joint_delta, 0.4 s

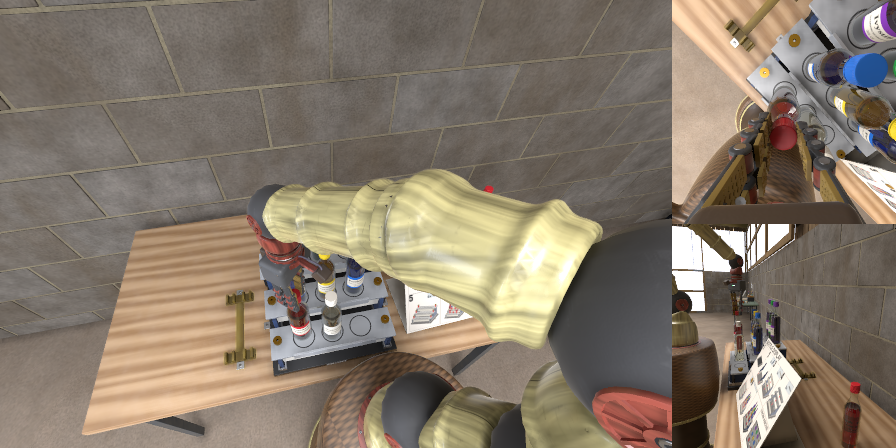R joints -14 -26 31 120 0 54 -17, 350 82 1098, 0 0 -100, 52 -85 0, 27. Torso joints 229. Base. Camera 41 154 1716, 55 -32 -77, -50 -87 0

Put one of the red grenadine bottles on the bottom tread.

R499514524510501454500489 B500500500
